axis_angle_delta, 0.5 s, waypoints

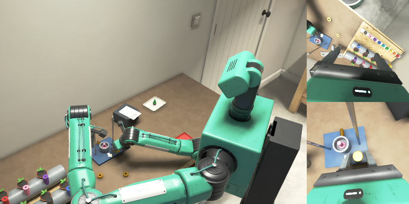R 632 -120 44, 53 -23 -82, -40 -92 0, 47. L 584 242 350, 0 0 -100, 0 100 0, 110. Base. Camera 14 989 1346, 28 -74 -61, -91 -41 7

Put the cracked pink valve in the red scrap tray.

right position: 0.4 2.0 4.2; gripper: 1.9
left position: 0.0 0.0 0.0; rotation: 0.70 -0.71 0.01 0.1
base: 0.0 0.0 0.0
